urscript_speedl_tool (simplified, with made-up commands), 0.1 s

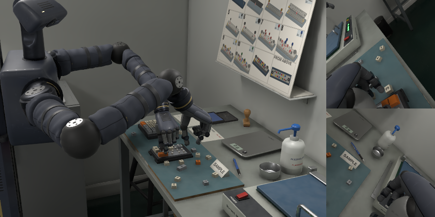R 94 571 1194, -8 100 -3, 90 9 43, 12, tips 15 28 124, 15 66 126, 6 43 74, -10 40 66, -21 39 60. L 7 733 1464, 2 100 -5, -36 5 93, 13, tips 15 -27 124, 16 -66 125, 7 -44 73, -9 -40 65, -22 -39 59. Base. Camera 793, 0 36 93, 100 -1 0

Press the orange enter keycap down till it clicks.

right: speedl(in_tool([0.000, 0.000, 0.000, 0.00, 0.00, 0.00]), a=5)
right: rq_move(226)
right: set_thumb([0.000, 0.000, 0.000])
right: set_index([0.000, 0.000, 0.000])
right: set_middle([0.000, 0.000, 0.000])
right: set_ring([0.000, 0.000, 0.000])
right: set_little([0.000, 0.000, 0.000])
left: speedl(in_tool([-0.003, -0.040, 0.006, 0.27, 0.02, -0.01]), a=5)
left: rq_move(219)
left: set_thumb([0.000, 0.000, 0.000])
left: set_index([0.000, 0.000, 0.000])
left: set_middle([0.000, 0.000, 0.000])
left: set_ring([0.000, 0.000, 0.000])
left: set_little([0.000, 0.000, 0.000])
set_base([0.000, 0.000, 0.00])
